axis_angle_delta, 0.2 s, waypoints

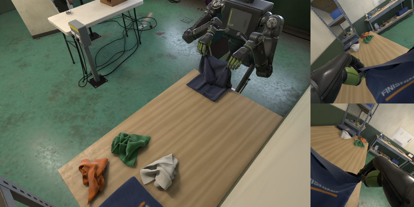R 425 -35 1027, 28 14 -95, 96 -1 28, 0, tips 13 48 123, 22 55 127, 3 46 123, -12 47 121, -28 49 109. L 423 176 1030, 28 -14 -95, -96 0 -29, 0, tips 17 -48 121, 21 -59 125, 4 -55 125, -13 -51 122, -27 -53 109. Base. Camera 1455 598 1849, -42 -50 -76, -73 69 -5

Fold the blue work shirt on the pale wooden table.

right position: 2.9 0.2 4.8; rotation: 0.03 -1.00 0.00 7.9; thumb: 0.6 2.8 -1.7; index: -0.3 -2.4 -1.1; middle: 0.2 -0.6 -0.4; little: 0.0 0.0 0.0
left position: 2.7 -0.3 4.7; rotation: 0.02 -1.00 -0.02 7.9; thumb: 0.2 -2.1 -1.2; index: -0.1 1.8 -0.7; middle: 0.1 1.0 -0.5; ring: 0.0 0.0 0.0; little: -0.1 -0.1 0.0
base: 0.1 0.0 0.0
